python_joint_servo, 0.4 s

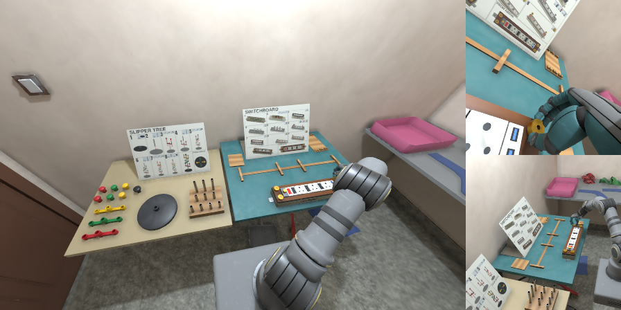R joints 56 46 -4 76 43 34 -65, 408 -456 68, -2 1 -100, 90 -43 -2, 17, tips 12 23 104, 20 53 105, 5 52 105. Torso joints 518. Base. Head -10 44. Camera 20 143 695, 71 -12 -69, -17 -98 0
arm.servo_j([0.986, 0.808, -0.077, 1.333, 0.748, 0.586, -1.132])
arm.gripper.move(0.017)
arm.move_thumb(0.012, 0.023, 0.104)
arm.move_index(0.020, 0.053, 0.105)
arm.move_middle(0.005, 0.052, 0.105)
torso.move(0.518)
base.move(0.000, 0.000, 0.000)
head.move(-0.173, 0.766)

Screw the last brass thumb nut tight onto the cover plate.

arm.servo_j([0.221, 1.007, -0.946, 1.420, 0.629, 0.531, 0.328])
arm.gripper.move(0.001)
arm.move_thumb(0.015, 0.038, 0.100)
arm.move_index(0.019, 0.045, 0.103)
arm.move_middle(0.004, 0.044, 0.102)
